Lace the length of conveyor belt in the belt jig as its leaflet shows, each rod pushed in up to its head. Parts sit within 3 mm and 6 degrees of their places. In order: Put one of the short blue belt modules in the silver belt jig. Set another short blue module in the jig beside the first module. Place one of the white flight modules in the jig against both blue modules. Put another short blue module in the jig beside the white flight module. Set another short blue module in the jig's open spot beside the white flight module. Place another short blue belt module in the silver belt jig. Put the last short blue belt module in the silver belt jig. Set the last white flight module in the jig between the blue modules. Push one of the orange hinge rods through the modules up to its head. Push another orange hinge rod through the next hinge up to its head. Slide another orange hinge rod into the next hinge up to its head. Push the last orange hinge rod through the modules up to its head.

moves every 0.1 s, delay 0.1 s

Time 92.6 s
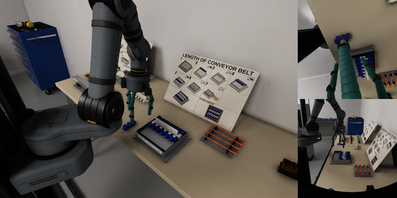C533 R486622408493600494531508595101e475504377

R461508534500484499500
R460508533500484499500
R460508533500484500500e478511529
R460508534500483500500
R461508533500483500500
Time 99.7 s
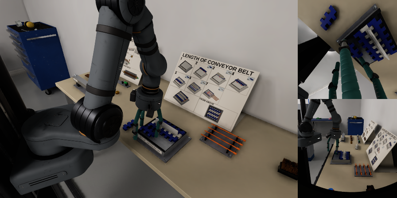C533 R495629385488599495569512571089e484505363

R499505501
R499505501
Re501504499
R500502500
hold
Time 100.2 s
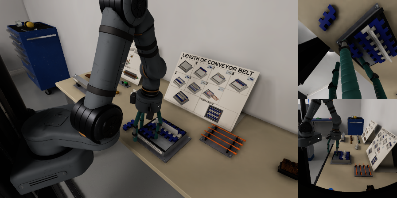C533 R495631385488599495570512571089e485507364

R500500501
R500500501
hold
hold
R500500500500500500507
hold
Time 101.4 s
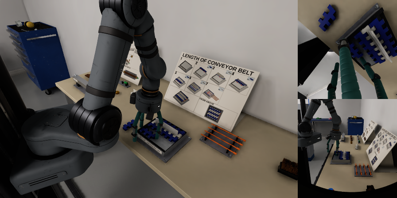C533 R495631385488599495570512571096e485507364

R499486501500502500500
R496485505500506500500
R493487509500512499506
R491492511499516499500
R489497512499518499500
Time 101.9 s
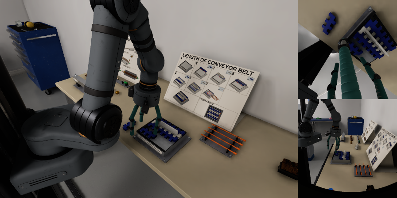C533 R494625387488599497577511563097e481504361

R489500513499519499500
R489502513500519499500
R489503513500518500500
R489503513500518500500e497503504
R490503514500519499500e496504504
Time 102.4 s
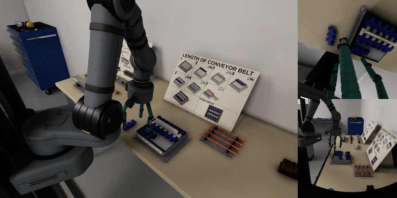C533 R487625395489599499595511529102e478504364

R489502512500519500500
R489502513501519500500
R489503514501519500500
R489503513500518500500
R490503513500518500500
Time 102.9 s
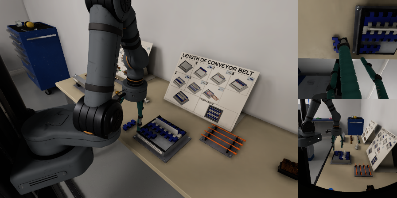C533 R481627403491600503599510493102e476505368

R490503513500519500500e495502505
R489502513500519501500
R489502513501519501500
R489503514501519501500
R489503513500518501500
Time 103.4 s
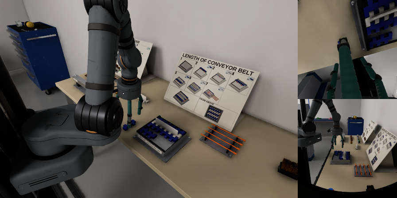C533 R475629410492599506590510458102e473506372

R489504513500518501500
R490505512501517501500
R491507511501515500500
R495507507500510500500
R497506504500505501500
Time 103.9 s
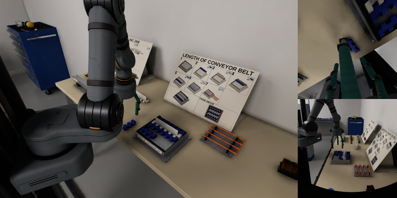C533 R470632417493599509573511432102e471507379

R499503502501502501500
hold
R500500499
hold
hold
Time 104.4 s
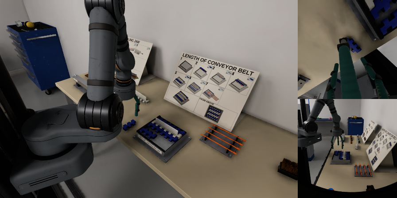C533 R470633417492599509571512430102e471508381

R501505500
R502510500
R502514500
R502514500
R501511499
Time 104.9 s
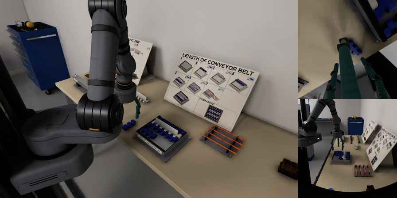C533 R470638417492599509571512430102e472510383

R500507499
hold
hold
hold
R500500500500500500484
hold
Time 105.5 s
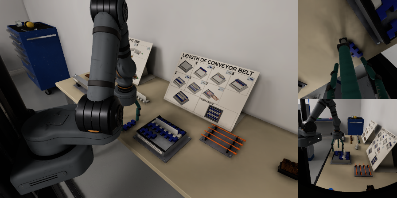C533 R471640417492599509571512430102e472513385

hold
hold
hold
hold
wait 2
R500493500
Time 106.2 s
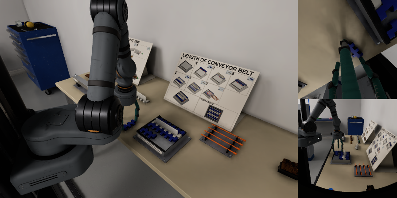C533 R471640417492599510571512430088e472513385

R501485499
R503476496500497499500
R506471492500493499500
R510475488500488500500
R514482484499484500500
